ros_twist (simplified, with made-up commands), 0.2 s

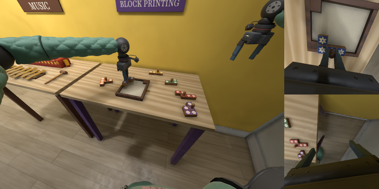R 615 -640 245, 0 0 -100, 0 -100 0, 110. L 751 33 83, 0 0 -100, -89 46 0, 17. Camera 144 -14 441, 75 -9 -66, -12 -99 0

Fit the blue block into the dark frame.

right_twist: {linear: {x: 0.000, y: 0.000, z: 0.000}, angular: {x: 0.00, y: 0.00, z: 0.00}}
right_gripper: {position: 0.110}
left_twist: {linear: {x: 0.002, y: 0.001, z: -0.031}, angular: {x: 0.03, y: 0.00, z: -0.07}}
left_gripper: {position: 0.000}
